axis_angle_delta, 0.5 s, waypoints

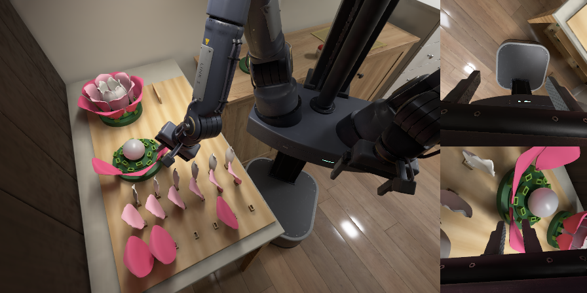R 372 -419 131, 3 -61 -79, 3 -79 61, 24. L 302 101 203, 0 0 -100, 0 -100 0, 100. Base. Camera 666 -121 684, -55 -22 -80, -39 92 2

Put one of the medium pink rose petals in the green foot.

right position: 3.0 6.1 3.5; rotation: 0.21 -0.31 -0.93 38.0
left position: 0.0 0.0 0.0
base: 0.0 0.0 0.0
